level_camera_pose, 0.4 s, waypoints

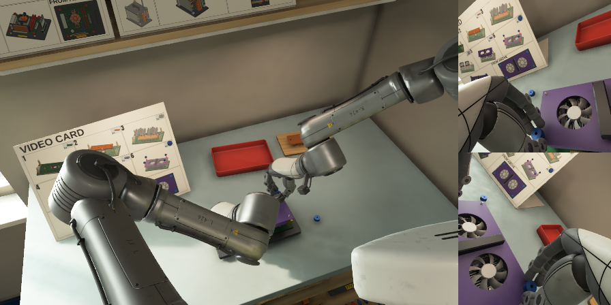R 120 829 639, 0 100 0, -77 0 64, 14, tips 16 36 134, 26 65 135, 7 67 135, -11 47 60. L -28 829 509, 0 100 -1, 77 0 -63, 13, tips 16 -36 133, 26 -66 135, 7 -65 135, -11 -46 60. Base. Camera 1734, -2 72 70, 100 3 0
R530707410500600500423500564014t500500500i500500500m500500500r500500500 L493707377500600499577500437013t500500500i500500500m500500500r500500500 B500500500

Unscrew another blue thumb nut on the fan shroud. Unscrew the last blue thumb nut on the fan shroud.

R530707410500600499497501600020t499496500i500504500m500503500r500499503 L493707377500600500503500400019t500503500i500497500m500497499r500501503
